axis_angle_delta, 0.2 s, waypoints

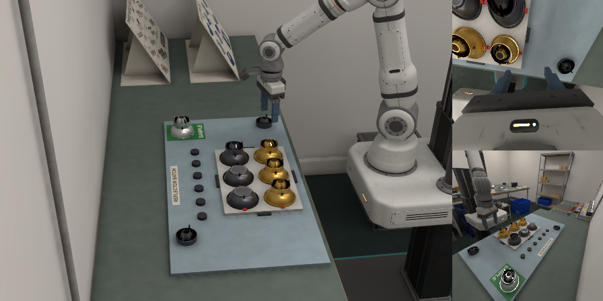R 417 -158 139, 0 1 -100, 24 -97 -1, 70. Base. Camera 772 1612 1166, -10 -83 -54, -99 12 0

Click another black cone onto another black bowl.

position: -0.4 -3.9 -0.8; rotation: -0.04 0.02 -1.00 10.0
base: 0.0 0.0 0.0
